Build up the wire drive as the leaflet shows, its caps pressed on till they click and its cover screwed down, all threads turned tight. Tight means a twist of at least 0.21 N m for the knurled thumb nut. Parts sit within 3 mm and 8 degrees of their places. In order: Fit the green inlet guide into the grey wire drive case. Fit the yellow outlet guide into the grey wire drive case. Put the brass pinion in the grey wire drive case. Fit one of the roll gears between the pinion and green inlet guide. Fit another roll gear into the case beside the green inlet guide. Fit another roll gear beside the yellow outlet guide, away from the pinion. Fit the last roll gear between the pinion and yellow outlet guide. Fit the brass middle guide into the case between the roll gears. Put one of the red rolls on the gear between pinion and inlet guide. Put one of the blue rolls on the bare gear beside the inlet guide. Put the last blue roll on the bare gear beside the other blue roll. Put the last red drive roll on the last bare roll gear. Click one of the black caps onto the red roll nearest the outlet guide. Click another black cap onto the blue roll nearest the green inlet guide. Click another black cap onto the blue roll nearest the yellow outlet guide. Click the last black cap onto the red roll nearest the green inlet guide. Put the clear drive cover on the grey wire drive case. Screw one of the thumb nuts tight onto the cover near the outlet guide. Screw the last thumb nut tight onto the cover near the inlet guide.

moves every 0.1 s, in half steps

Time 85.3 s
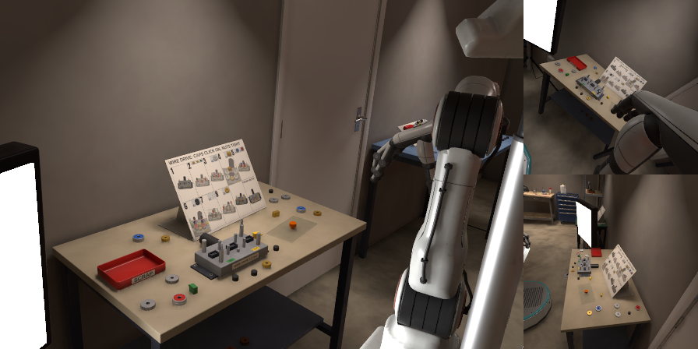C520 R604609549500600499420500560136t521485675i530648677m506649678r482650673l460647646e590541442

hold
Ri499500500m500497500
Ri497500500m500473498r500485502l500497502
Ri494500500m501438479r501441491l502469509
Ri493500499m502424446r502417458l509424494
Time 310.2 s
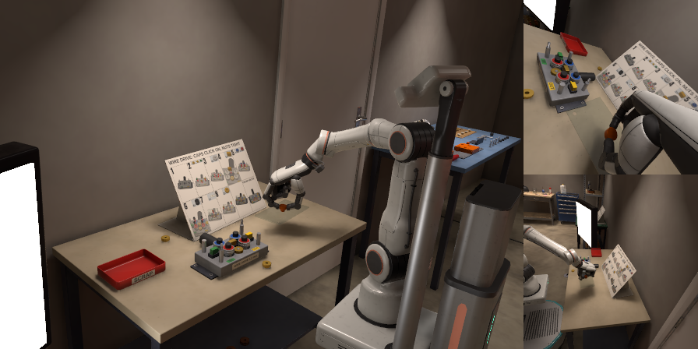C520 R528672637500600500401500516010t525544654i526587656m509564589r486560580l469560572e606579549

R438460425498506501500
R437468423498504501500
R433472421498504501500
R433476421499506503500
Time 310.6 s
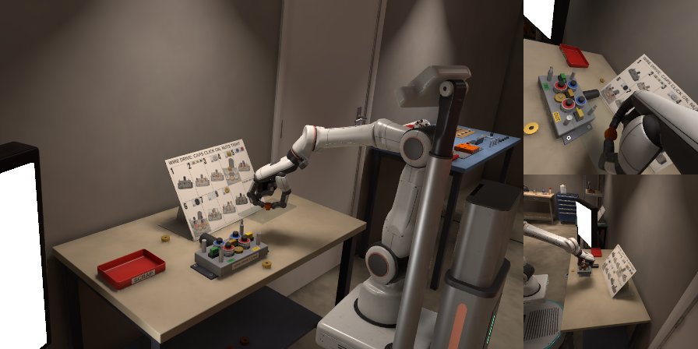C520 R514665621502600500402502520010t525544654i526587656m509564589r486560580l469560572e612579542

R433482421499506503500
R433488421499506503500
R433492421499506503500
R433496421498504501500
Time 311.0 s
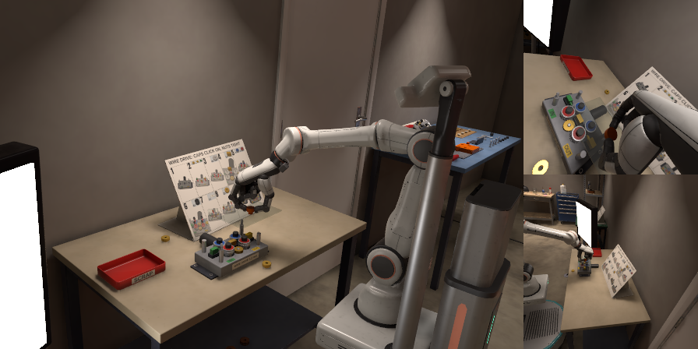C520 R500662604501600500403501525010t525544654i526587656m509564589r486560580l469560572e616580543

R440508429498502501500
R450518441499502503500
R467526459
R482528478
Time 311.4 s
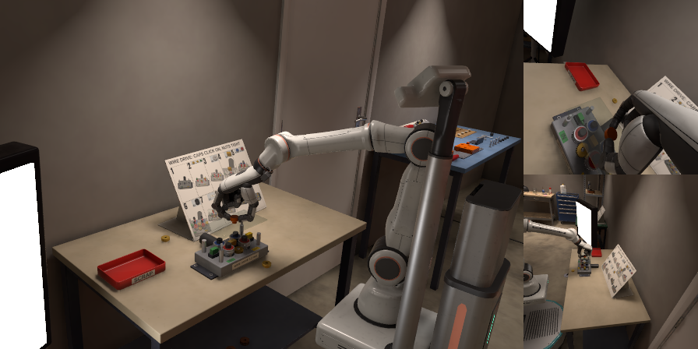C520 R488665591502600501404501527010t525544654i526587656m509564589r486560580l469560572e614579547

R495520491
hold
hold
R501498502498500501500
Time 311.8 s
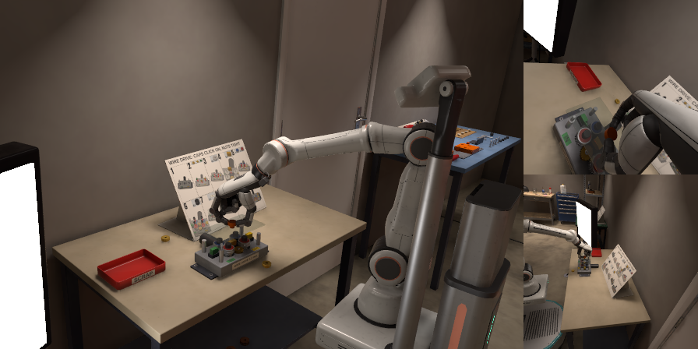C520 R488668590501600500404501527010t525544654i526587656m509564589r486560580l469560572e613579547

hold
R502502503
R505506504498502501500
R505510504
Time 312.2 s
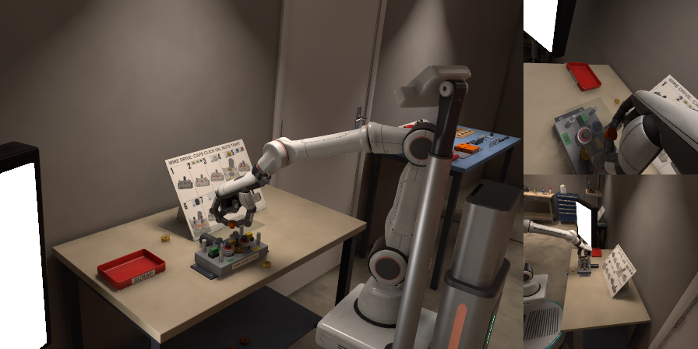C520 R488669590501600499404501527010t525544654i526587656m509564589r486560580l469560572e613579548

R504510502
R501508502
R501506502
R501510502
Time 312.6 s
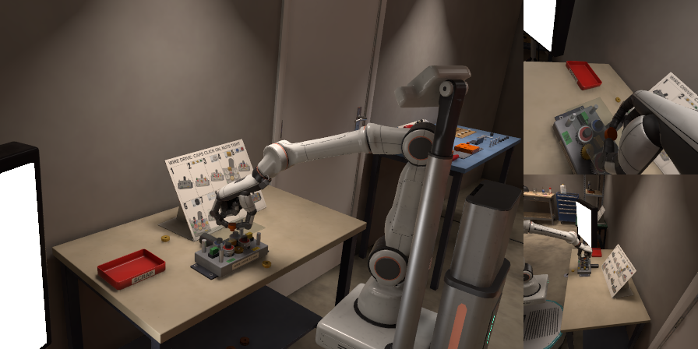C520 R488671591501600499404501528010t525544654i526587656m509564589r486560580l469560572e612579548

R503514501
R502516499
R502516499
R502514499
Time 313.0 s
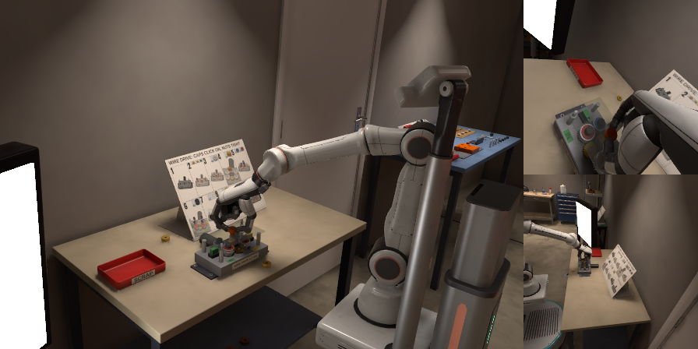C520 R488675591501600499404501528010t525544654i526587656m509564589r486560580l469560572e611579548

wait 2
Rt502508497i501492497
Rt500503499i500497499
Rt500499500i500501500
Rt500499500i500501500
Rt500498500i500502500
Rt500498500i500502500
R501500502t499495501i499506500m500499503r500499502l500499502
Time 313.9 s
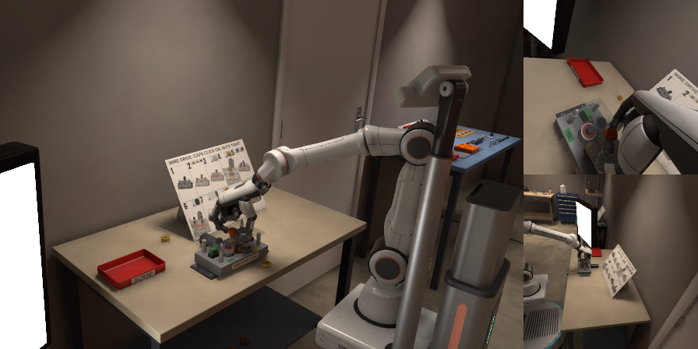C520 R488676590500600499404501528014t525541654i525590656m509564589r486560580l469560572e611579548

R501500502t499496500m500499508r500498506
Rt500498500m500499508r500498505l501497507
Rm500500509r500498509l502496506
R502496499500502500500m500499508l501498507
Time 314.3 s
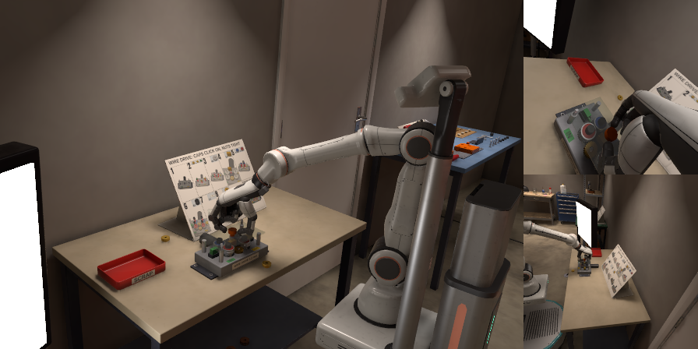C520 R488676591500600499404501528020t524538654i524595656m509563598r486558587l469556578e611579548

R502480499500506500500m500499507r500499506l501499506
R503464498500510500500
R508460491500522500500r500500502
R513466483500534500500m500500501
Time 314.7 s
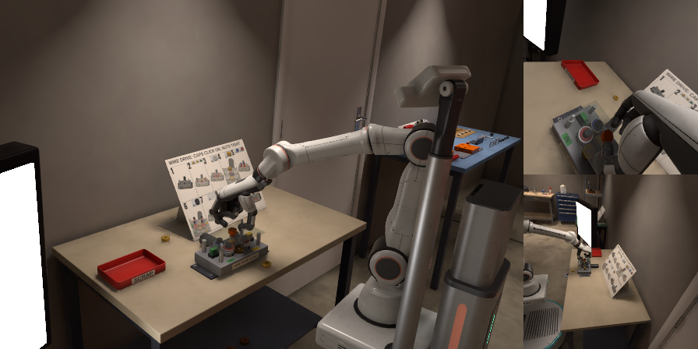C520 R489670590500600498407501537019t524538654i524595656m509562605r486557593l470555584e614579547

R520474475502542499500
R527484471501544497500
R532492468501546497500
R536500467502548499500
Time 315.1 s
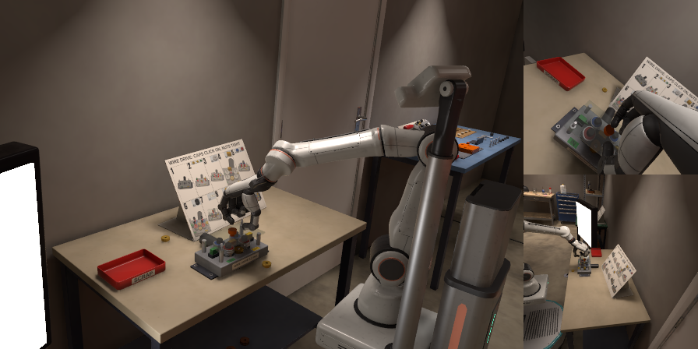C520 R494666584500600499424501565019t524538654i524595656m509562605r486557593l470555584e622580547

R541508471502550499500
R544514477499550498500
R546516483498550497500
R546522487500550496500
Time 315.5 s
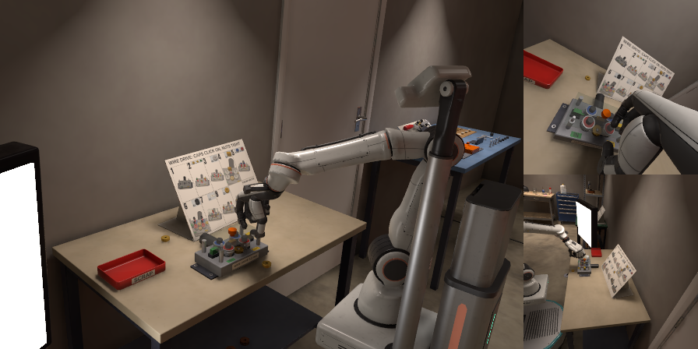C520 R503668579498600499453500588019t524538654i524595656m509562605r486557593l470555584e625581550

R544528493500552496500
R543532498500552496500
R540536502500550496500
R536540502500550496500
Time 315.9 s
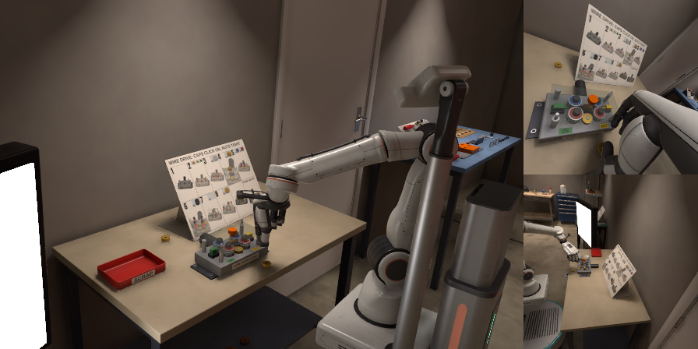C520 R512674578498600500490499599019t524538654i524595656m509562605r486557593l470555584e620580552

R533544504498552497500
R526546506498550497500
R520548507500550496500
R512548505500548496500
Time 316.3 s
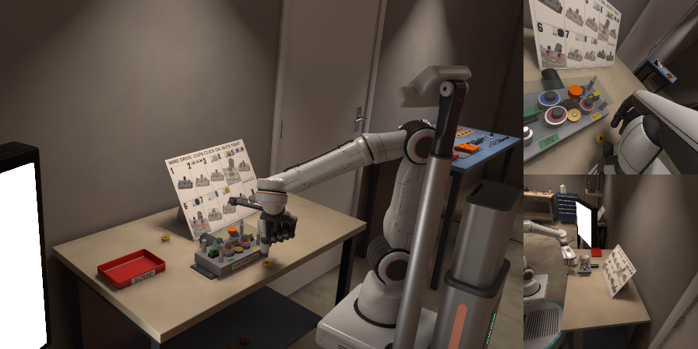C520 R517682579498600500523500597019t524538654i524595656m509562605r486557593l470555584e608579551

R508540502498540497500
R505522501499520498500
hold
hold
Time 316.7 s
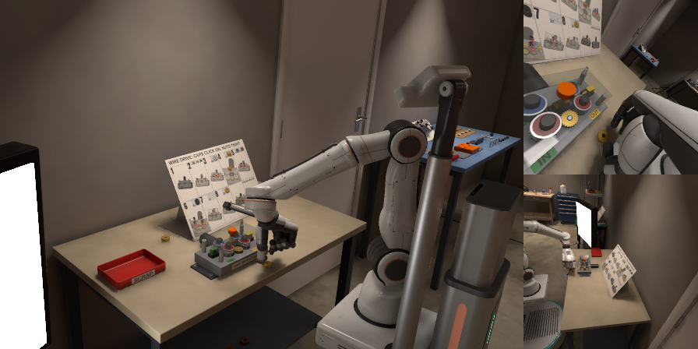C520 R518689579500600500545500589019t524538654i524595656m509562605r486557593l470555584e600579550

hold
hold
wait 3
R502516508
R501532513
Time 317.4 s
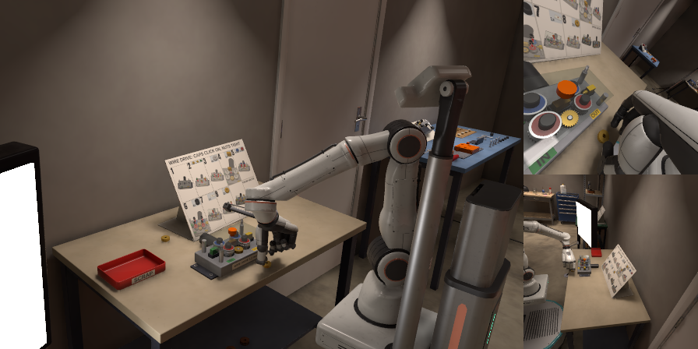C520 R518691580500600500545500589019t524538654i524595656m509562605r486557593l470555584e600579551

R499534510500502500500
R499524503
R501522502
R503522501
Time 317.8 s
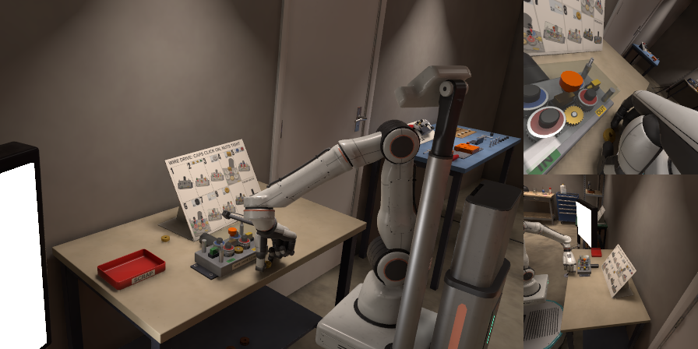C520 R518697581500600500545500589019t524538654i524595656m509562605r486557593l470555584e595579550

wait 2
R500500500
hold
Rt500503500i500498500
Rt500505500i500496500
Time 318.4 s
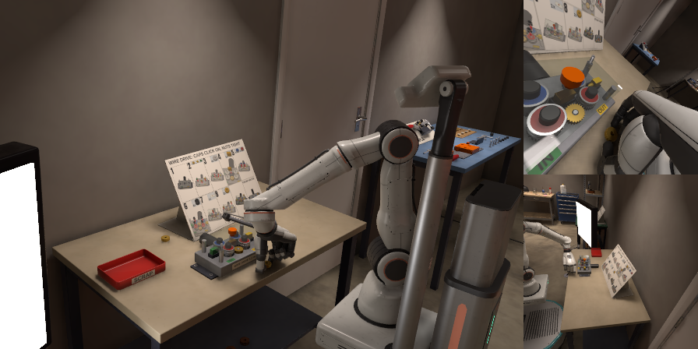C520 R518699581500600500545500589018t524539654i524594656m509562605r486557593l470555584e594579550

hold
Rt500503500i500496501
Ri500496501
Rt500498500i501496500
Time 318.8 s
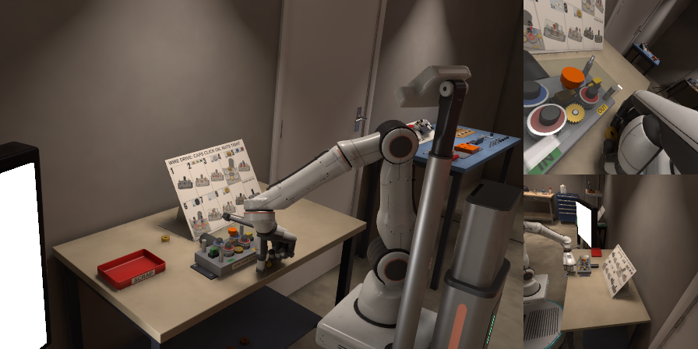C520 R518698581500600501545500589012t524543655i525590657m509562605r486557593l470555584e595579550

Rt500499499i500499499
Rt501504498i501497498m500500496r500501497l500501497
Rt501508497i501494497m500499495r500500496l501500496
Rt501508497r500500496l501501496
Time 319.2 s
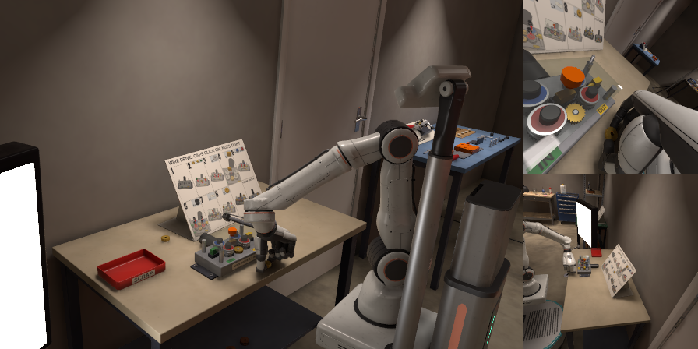C520 R518699581500600500545500589011t525543654i525589656m509562603r486557591l470556583e594579550

Rt501508498i501492498m500500495r500500496l501501496
Ri501492497m500500495r500500496
Rr499501496l500501497
Rt500508497m500500496r499501496l500501497
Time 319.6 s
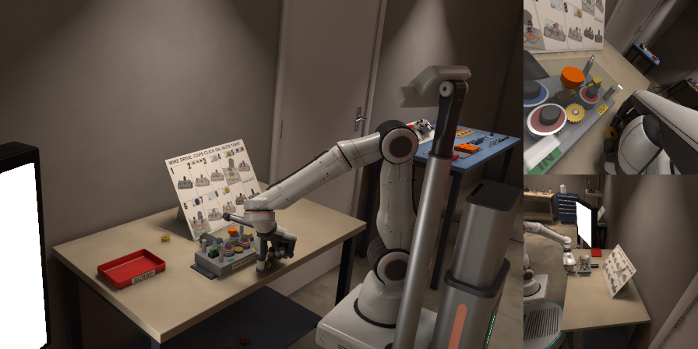C520 R518699581500600500545500589009t525544654i525588656m509561596r486557586l470557578e594579550

Rm500500496r500501496l500501497
R501496502
R501488502t501508497m500501497r500501497l500501497
R501476502
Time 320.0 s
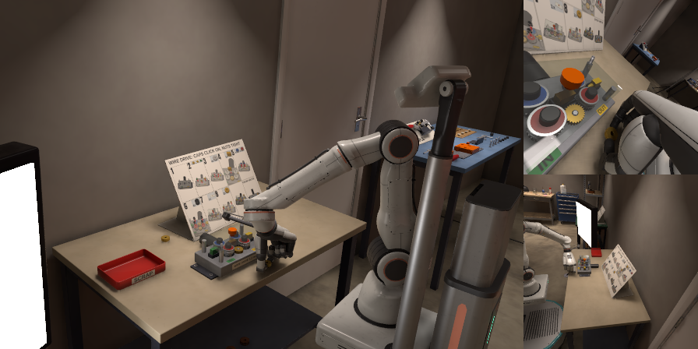C520 R518698581500600500545500589009t524544654i525588656m509561592r486558582l470558574e595579550

R503462505
R504452507500498500500m500502498r499502499l500501499
R505444513500486500500
R505440520500472500500
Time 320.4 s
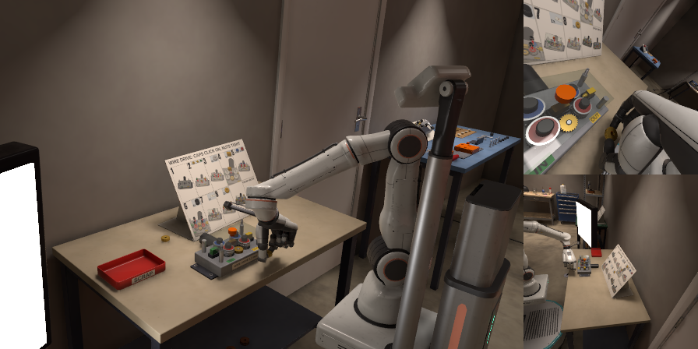C520 R518688583500600500541500591011t524544654i525588656m509564589r486560580l469560572e602579551

R509444527500460500500
R508448530500452500500
R507454533500448500500
R506458538501448502500
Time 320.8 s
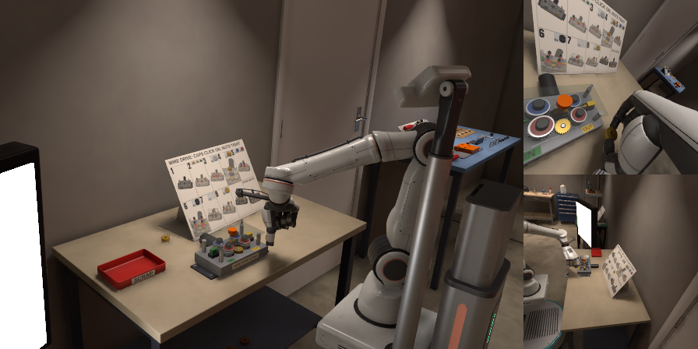C520 R519677589500600499508501600011t524544654i525588656m509564589r486560580l469560572e619580550

R504464542501450502500
R499466547503448501500
R493472548501448502500
R489476548501448502500
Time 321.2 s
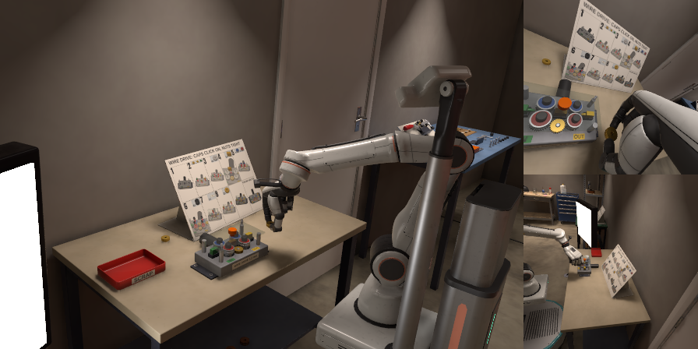C520 R519670598501600498470502595011t524544654i525588656m509564589r486560580l469560572e631583544

R479482547502448503500
R471488545502450503500
R465492539502450503500
R462494534500452504500
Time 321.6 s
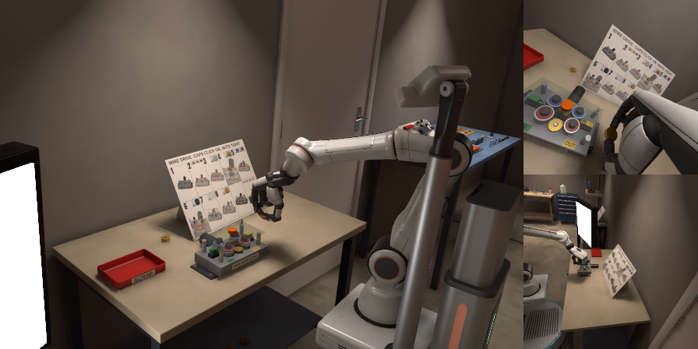C520 R513668607502600499435502576011t524544654i525588656m509564589r486560580l469560572e627582539

R458496527500456504500
R455498522500456504500
R450500517500458504500
R445500513500462504500
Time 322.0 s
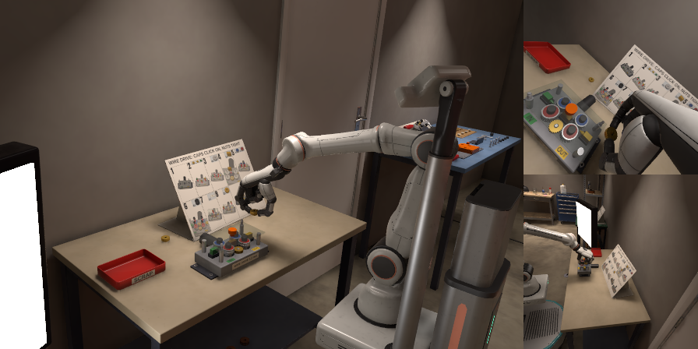C520 R504667612502600500413502550011t524544654i525588656m509564589r486560580l469560572e616580543

R449508509499474503500
R465518504499490503500
R479518500
R492510498
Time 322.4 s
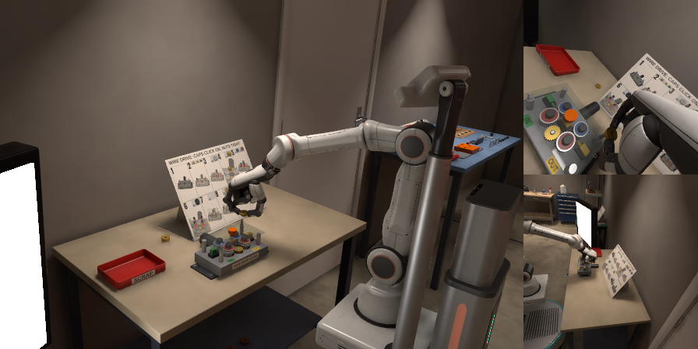C520 R496670613502600500408502539011t524544654i525588656m509564589r486560580l469560572e609579548

hold
hold
R502500499499500503500t502508498r500501499
R500504496501500506500
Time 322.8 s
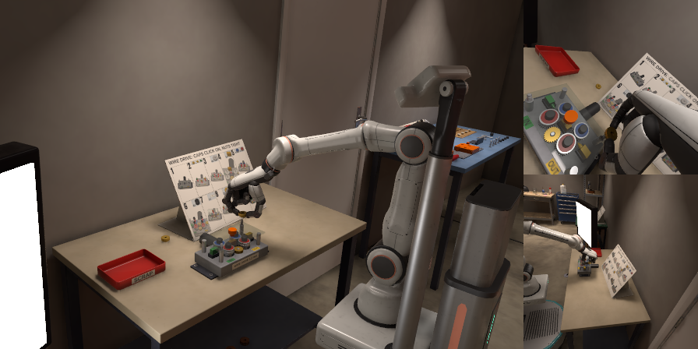C520 R495671613500600500408500539011t524544654i525588656m509564589r486560580l469560572e609579548

R499508494501500509500
R500510496
R500510500
R501508502
